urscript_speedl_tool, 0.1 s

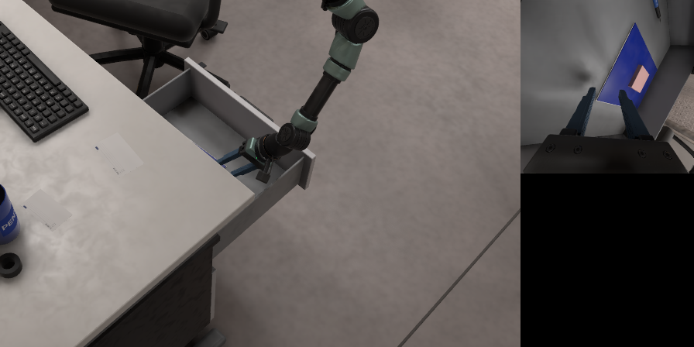R 21 1398 989, -63 76 13, -75 -65 15, 44. Camera 1815, 6 82 57, 100 -8 0

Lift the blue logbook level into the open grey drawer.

speedl(in_tool([0.002, 0.093, -0.113, -0.06, 0.01, 0.01]), a=5)
rq_move(115)
